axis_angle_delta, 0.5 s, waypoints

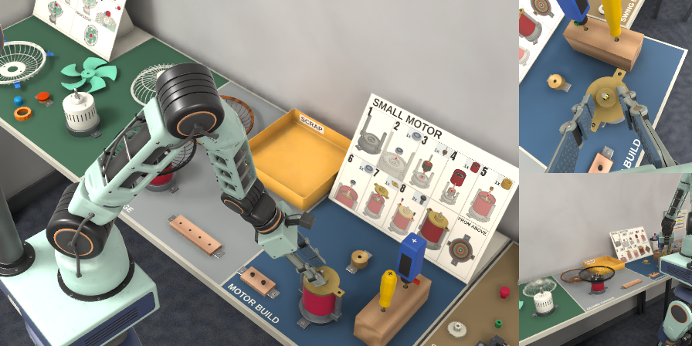R 427 -215 146, 40 -37 -84, -69 -73 -1, 39. Base. Camera -315 -905 1418, 46 55 -70, 76 -65 -1

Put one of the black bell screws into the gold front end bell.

position: -2.8 7.8 -2.1; rotation: 0.64 0.47 -0.60 21.1; gripper: 3.3
base: 0.0 0.0 0.0
